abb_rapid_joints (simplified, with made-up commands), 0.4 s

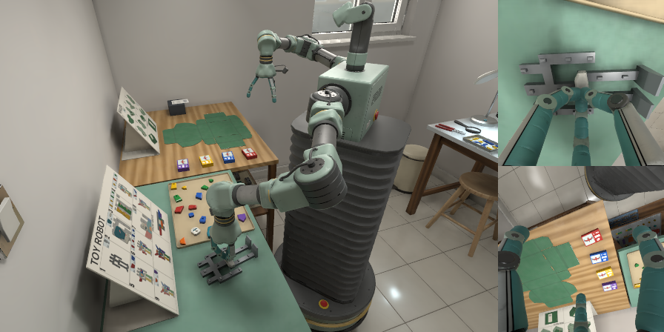R joints 102 29 -82 107 -119 124 128, 441 -103 310, 0 0 -100, 0 100 0, 142, tips 0 -82 147, 71 41 147, -71 41 147. L joints 94 114 -121 111 -124 76 -109, 166 591 35, 1 1 -100, 4 -100 -1, 0, tips 0 6 146, 4 -4 146, -6 -3 146. Torso joints 395. Base. Camera -230 1049 748, 47 -70 -54, -83 -55 -1
T_ROB_R: MoveAbsJ [102.2,28.9,-82.3,107.5,-118.5,123.6,127.7], v10, fine, tool0;
T_ROB_R: g_MoveTo 142.1;
T_ROB_R: Set_thumb [0.0,-81.8,146.7];
T_ROB_R: Set_index [70.7,40.8,146.7];
T_ROB_R: Set_middle [-70.7,40.8,146.7];
T_ROB_L: MoveAbsJ [94.1,114.3,-121.5,111.1,-124.4,76.2,-108.6], v10, fine, tool0;
T_ROB_L: g_MoveTo 0.0;
T_ROB_L: Set_thumb [0.0,5.6,145.8];
T_ROB_L: Set_index [4.1,-3.5,146.2];
T_ROB_L: Set_middle [-5.8,-2.6,146.2];
Set_torso [395.5];
Set_base [0.0,0.0,0.0];

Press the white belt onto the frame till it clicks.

T_ROB_R: MoveAbsJ [102.2,29.1,-82.2,107.9,-118.5,123.6,127.8], v10, fine, tool0;
T_ROB_L: MoveAbsJ [90.4,116.4,-113.3,114.2,-123.6,81.8,-111.2], v100, fine, tool0;
T_ROB_L: g_MoveTo 43.9;
T_ROB_L: Set_thumb [0.0,-21.5,125.4];
T_ROB_L: Set_index [-30.1,17.3,112.7];
T_ROB_L: Set_middle [29.6,17.0,112.6];
